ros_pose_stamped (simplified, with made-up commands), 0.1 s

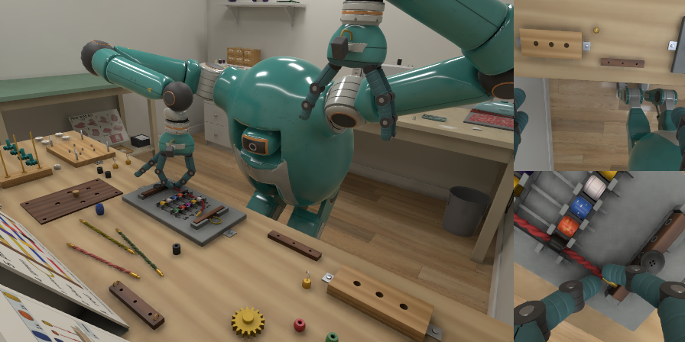R 355 -115 31, 8 -4 -100, 64 -77 8, 47, tips 0 -7 144, 12 10 144, -12 104 128. L 340 321 293, 0 0 -100, 0 -100 0, 126, tips 0 75 145, 12 -74 147, -12 -74 147. Base. Camera 851 517 434, -73 -54 -42, -60 80 4
right_pose: {position: {x: 0.3553, y: -0.1150, z: 0.0313}, orientation: {x: 0.939, y: 0.340, z: 0.029, w: 0.031}}
right_gripper: {position: 0.0472}
right_thumb: {thumb_x: 0.0000, thumb_y: -0.0072, thumb_z: 0.1440}
right_index: {index_x: 0.0115, index_y: 0.0104, index_z: 0.1438}
right_middle: {middle_x: -0.0115, middle_y: 0.1038, middle_z: 0.1281}
left_pose: {position: {x: 0.3396, y: 0.3214, z: 0.2934}, orientation: {x: 1.000, y: 0.001, z: 0.000, w: 0.000}}
left_gripper: {position: 0.1261}
left_thumb: {thumb_x: 0.0000, thumb_y: 0.0751, thumb_z: 0.1454}
left_index: {index_x: 0.0115, index_y: -0.0740, index_z: 0.1466}
left_middle: {middle_x: -0.0115, middle_y: -0.0740, middle_z: 0.1466}
base: {forward: 0.0000, left: 0.0000, turn_left: 0.000}

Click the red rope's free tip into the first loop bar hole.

right_pose: {position: {x: 0.3557, y: -0.1120, z: 0.0393}, orientation: {x: 0.940, y: 0.340, z: 0.030, w: 0.031}}
right_gripper: {position: 0.0473}
right_thumb: {thumb_x: 0.0000, thumb_y: -0.0071, thumb_z: 0.1440}
right_index: {index_x: 0.0115, index_y: 0.0104, index_z: 0.1448}
right_middle: {middle_x: -0.0115, middle_y: 0.1032, middle_z: 0.1278}
left_pose: {position: {x: 0.3397, y: 0.3215, z: 0.2936}, orientation: {x: 1.000, y: 0.001, z: 0.000, w: 0.000}}
base: {forward: 0.0001, left: 0.0000, turn_left: 0.000}
